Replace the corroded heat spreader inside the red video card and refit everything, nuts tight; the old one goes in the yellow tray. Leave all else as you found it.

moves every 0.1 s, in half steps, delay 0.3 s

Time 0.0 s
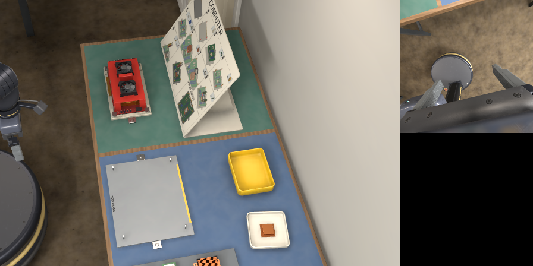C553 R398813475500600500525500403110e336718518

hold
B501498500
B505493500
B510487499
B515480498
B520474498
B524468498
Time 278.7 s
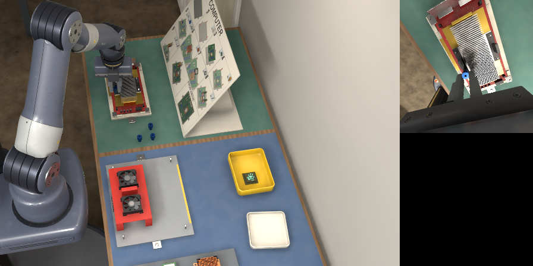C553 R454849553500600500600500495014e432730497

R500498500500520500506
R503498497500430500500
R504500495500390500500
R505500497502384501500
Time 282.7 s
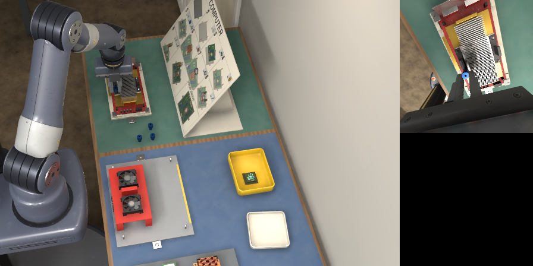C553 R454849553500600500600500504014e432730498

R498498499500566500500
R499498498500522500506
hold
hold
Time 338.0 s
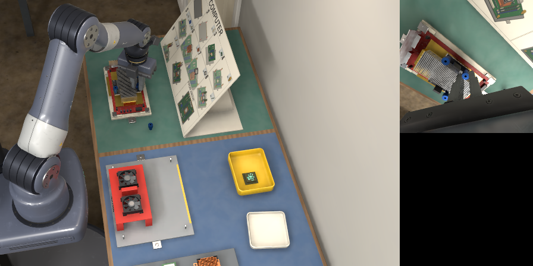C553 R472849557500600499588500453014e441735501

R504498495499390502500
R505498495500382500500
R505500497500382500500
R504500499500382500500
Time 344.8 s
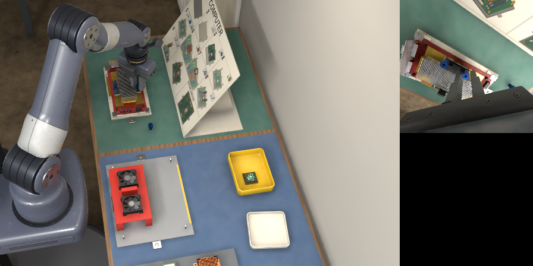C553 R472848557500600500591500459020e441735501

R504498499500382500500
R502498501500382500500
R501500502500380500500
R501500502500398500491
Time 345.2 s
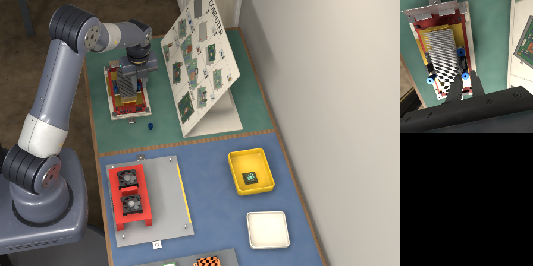C553 R473849557500600500590500544020e441735501

R501498498500480500500
R499498496500564500500
R497498495501602498500
R497498495501610498497
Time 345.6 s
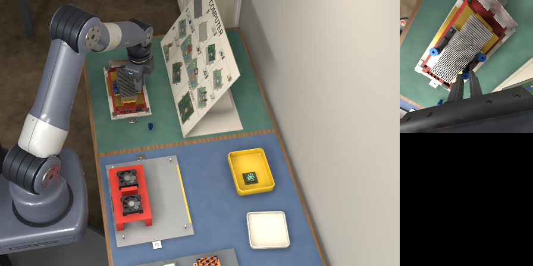C553 R473849557500600500535500594014e442735501

R497498497500610500497
R497498497500612500497
R496498499501610498497
R496496499501610498497
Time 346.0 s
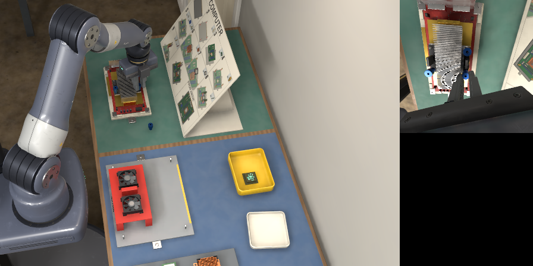C553 R473849557500600500590500544013e441735501

R496496499502610501500
R496496501502604501500
R498496499500564500497
hold
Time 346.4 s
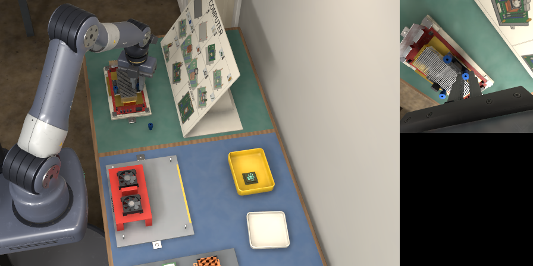C553 R472849557500600499593500463013e441735501

hold
R501496498501500498500
hold
hold
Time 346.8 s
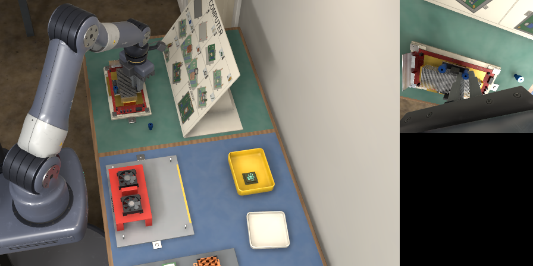C553 R471849557500600500572500431013e441735501

R501496498500454500507
R503496497500408500500
R505498497500390500500
R505500497500390500500
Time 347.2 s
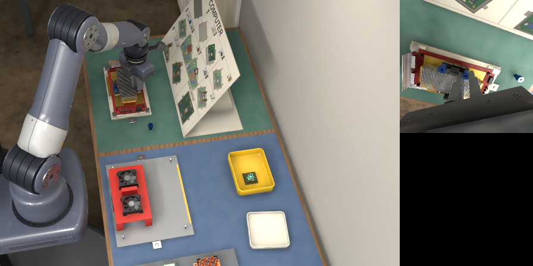C553 R471849557500600500575500434013e441735501

R503500497500390500500
R502498499500388500500
R504498499499390502500
R504500501499390502500
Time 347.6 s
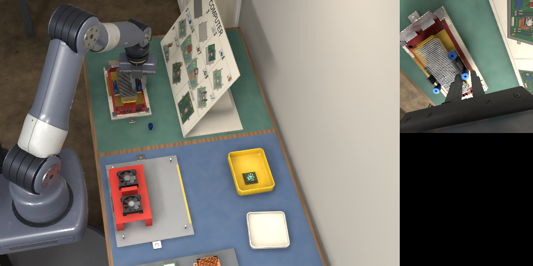C553 R473848557501600500600499510020e441735501

R502500501500390500500
R499498502500406500491
R500498500500486500500
R499498496501572498500
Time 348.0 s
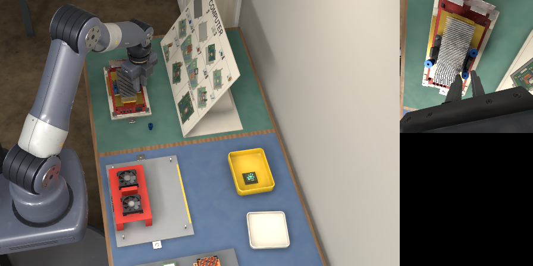C553 R473849557500600500559500581020e442735501

R497498495501610498496
R497498495502618501496
R495498496502618501505
R495498496500618500500
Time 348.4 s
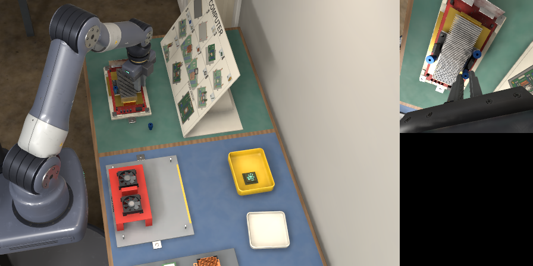C553 R473848557500600500566500575014e442735501

R494498498500618500500
R496498499500618500500
R496498501500618500500
R498498501500602500510
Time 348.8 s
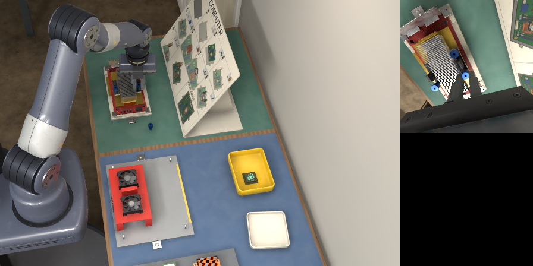C553 R472848557500600500600500496014e441735501

R500498500500520500506
R503498497500430500500
R504500495500388500500
R503500497500382500500
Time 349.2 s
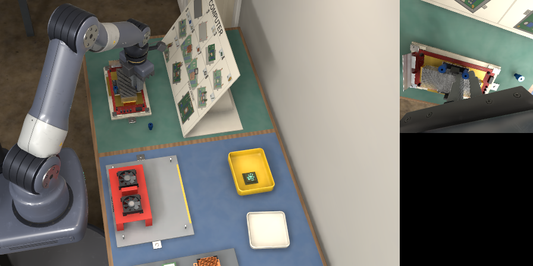C553 R471848557500600500570500429019e441735501

R505498497500382500500
R504498499500382500500
R504498499500382500500
R504500501500382500500
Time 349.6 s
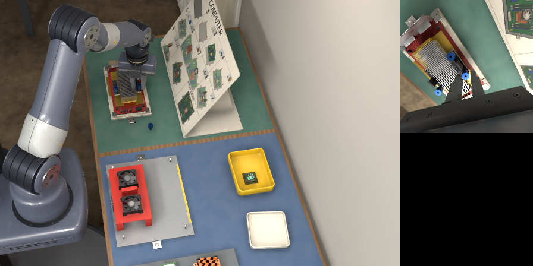C553 R472849557500600500600500502020e441735501

R503500503500382500500
R501498502500398500491
R499498498502480501500
R499498496502570501500
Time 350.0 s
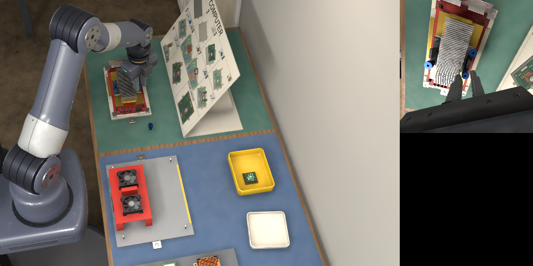C553 R473849557500600500561500579020e441735501

R497498495500610500500
R497498495500618500497
R495498496500618500497
R495498496500618500497
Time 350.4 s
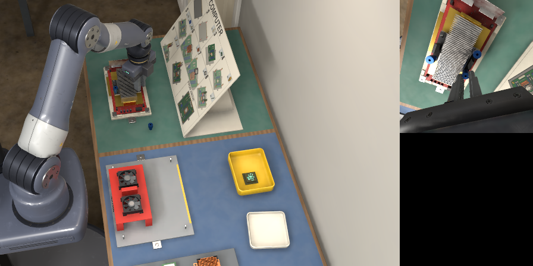C553 R473849557500600500566500575013e442735501

R494498498500618500497
R496498499500620500497
R496498501500618500500
R496496501500602500507
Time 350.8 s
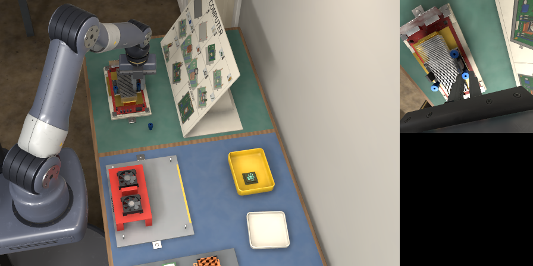C553 R472849557500600500600500496013e441735501

R500496500500520500500
R503498497500430500500
R504500495500390500500
R504500495500382500500
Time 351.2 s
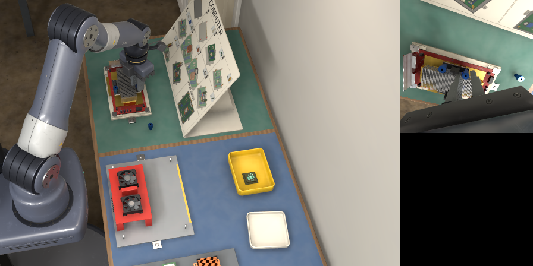C553 R471848557500600500570500429020e441735501

R505500497500382500500
R504498499500382500500
R504498501500382500500
R504498501500382500500
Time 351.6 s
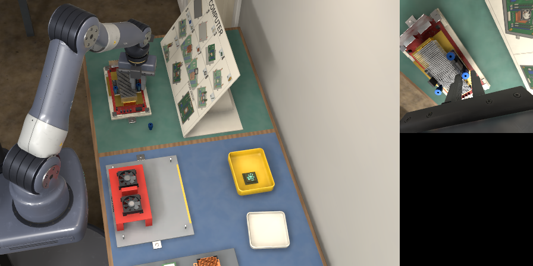C553 R472848557500600500600500502020e441735501

R504500501500382500500
R501500502500398500491
R498498499500480500500
R497498495500564500500
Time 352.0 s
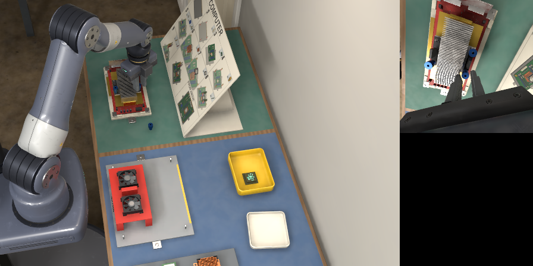C553 R473848557500600500561500579020e441735501

R497496495502602501495
R497496495500610500500
R497496497500612500500
R497496497501612498500
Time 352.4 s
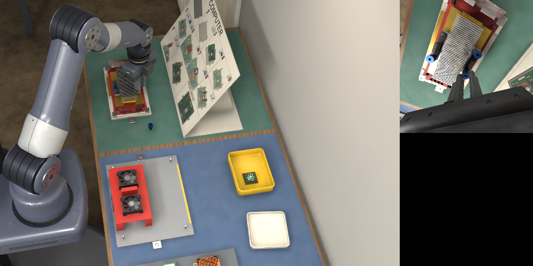C553 R473849557500600500563500577014e442735501

R496496499501610498500
R496496499500612500500
R496496501500610500500
R496496501501604498500
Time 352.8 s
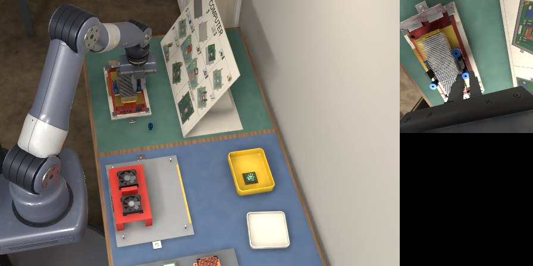C553 R472849557500600500600500504014e441735501

R498496501502564499500
hold
R501496498500504500500
hold
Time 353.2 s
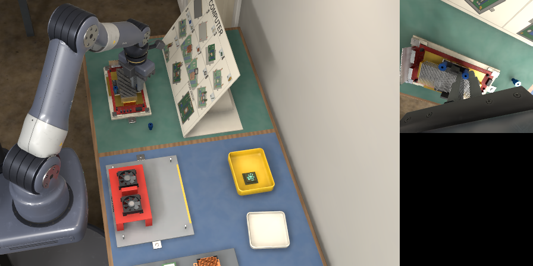C553 R471849557500600499575499433014e441735501

hold
R502496499500452500510
R505496497500406500506
R505498497502390501500
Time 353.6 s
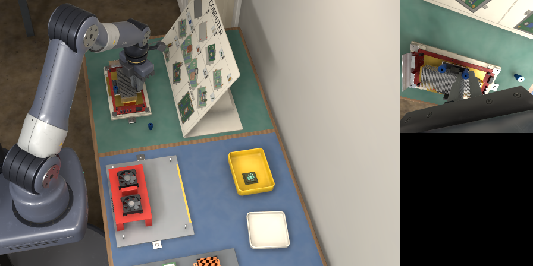C553 R471849557500600500572500430014e441735501

R503500497500390500500
R503500497500390500500
R502500499500388500500
R504498499500390500500
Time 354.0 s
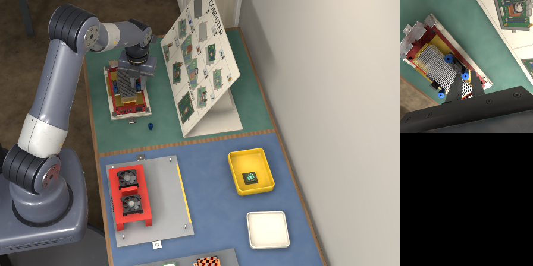C553 R472848557500600500599500489020e441735501

R504498501500388500500
R502500501500388500500
R499500502500406500491
R500498500500486500500
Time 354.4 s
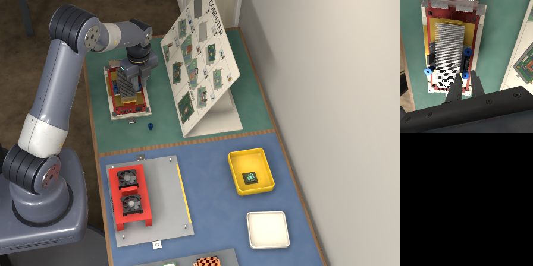C553 R473848557500600500575500567020e441735501

R499498496500572500500
R497498495501612498500
R497498495501620498500
R495498496502618501496
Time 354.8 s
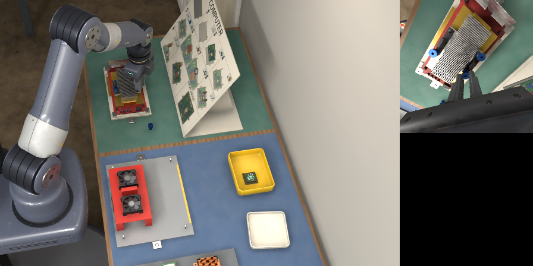C553 R473849557500600500548500588014e442735501

R495498496502618501500
R494496498500618500500
R496496499500618500500
R496496501500618500500
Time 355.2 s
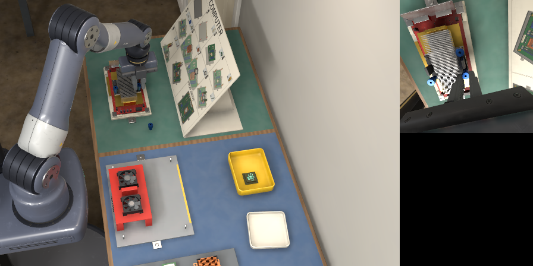C553 R472849557500600500598500518014e441735501

R496496501500600500510
R500496500500518500506
R503498497500430500500
R504500495500390500500
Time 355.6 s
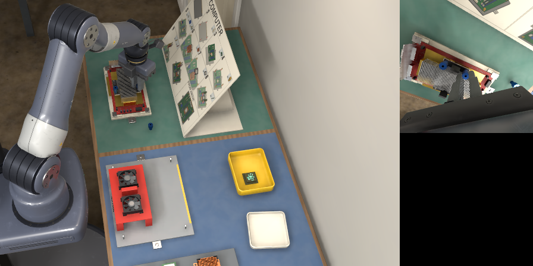C553 R471849557500600500576500435013e441735501

R504500495502382501500
R505498497502380501500
R504498499500382500500
R504498501500382500500
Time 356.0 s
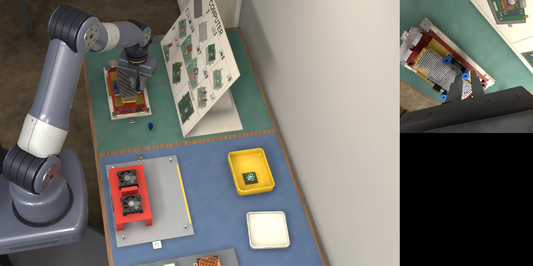C553 R472848557500600500598500479019e441735501

R504500501500382500500
R502500501500382500500
R501498502500398500491
R500498500500480500500
